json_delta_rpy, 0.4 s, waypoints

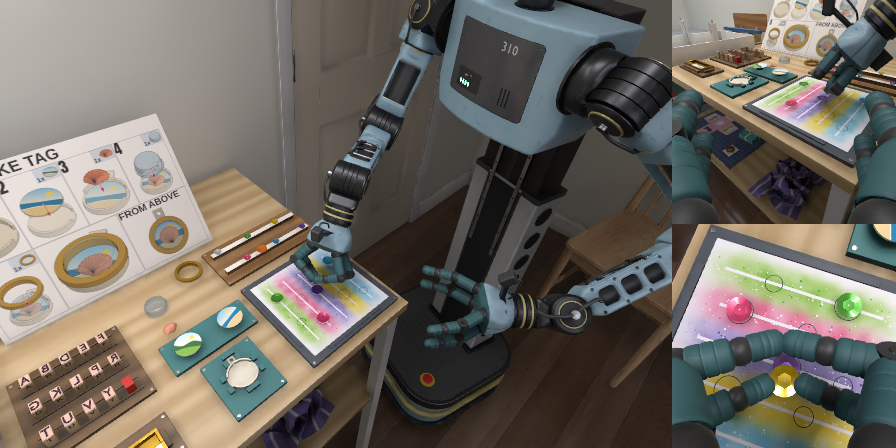R 521 64 862, 50 33 -80, 56 -83 1, 0, tips 19 -6 107, 19 6 107, -19 15 110, -19 -14 109. L 382 241 924, 82 -57 -7, -57 -82 -2, 112, tips 19 66 131, 19 -66 131, -19 -66 131, -19 66 131. Base. Camera 762 541 1500, -38 -64 -66, -88 48 4

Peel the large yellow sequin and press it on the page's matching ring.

{"right": {"position": {"x": -40.5, "y": 37.1, "z": -15.3}, "rotation": {"roll": -0.3, "pitch": 1.2, "yaw": 5.3}, "thumb": {"thumb_x": 0.0, "thumb_y": -0.7, "thumb_z": 0.8}, "index": {"index_x": 0.0, "index_y": 0.6, "index_z": 0.7}, "middle": {"middle_x": 0.0, "middle_y": -3.0, "middle_z": -2.0}, "ring": {"ring_x": 0.0, "ring_y": 3.0, "ring_z": -2.0}}, "left": {"position": {"x": 0.1, "y": 0.1, "z": -0.1}}, "base": {"forward": 0.0, "left": 0.1, "turn_left": 0.0}}
